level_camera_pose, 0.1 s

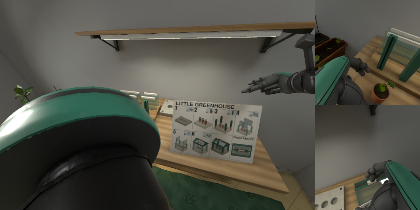R 376 219 395, -47 67 57, 77 1 63, 66, tips 15 6 124, 24 87 126, 6 87 125, -10 40 66, -22 39 60. L -396 490 559, 64 69 34, 48 -1 -88, 70, tips 15 -5 125, 24 -89 126, 6 -90 125, -10 -40 66, -22 -39 60. Base. Head 60 35. Camera 587, -2 60 80, 100 4 0
R594555349453567557577501563066t500500500i500500500m500500500r500500500l500500500 L401622390564569534548499412070t500500500i500500500m500500500r500500500l500500500 B500500500 E500500

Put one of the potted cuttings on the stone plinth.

Ri499500500 L401622390564569534548499413070m500499500r500501500
